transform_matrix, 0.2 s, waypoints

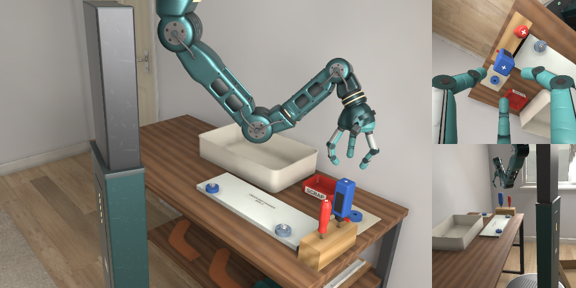R 482 -325 1076, 0 0 -100, -27 96 0, 62, tips 0 -40 153, 34 20 152, -34 20 152. Base. Camera -271 -1046 1548, 39 83 -41, 90 -43 1
matrix: -0.963 -0.269 0.000 0.482 -0.269 0.963 0.002 -0.325 -0.001 0.001 -1.000 1.076; gripper: 0.062; thumb: 0.000 -0.040 0.153; index: 0.034 0.020 0.152; middle: -0.034 0.020 0.152
base: 0.000 0.000 0.000

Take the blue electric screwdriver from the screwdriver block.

matrix: -0.999 0.034 0.000 0.481 0.034 0.999 0.001 -0.327 0.000 0.001 -1.000 1.049; gripper: 0.063; thumb: 0.000 -0.039 0.152; index: 0.035 0.020 0.152; middle: -0.035 0.020 0.152
base: 0.000 0.000 0.001
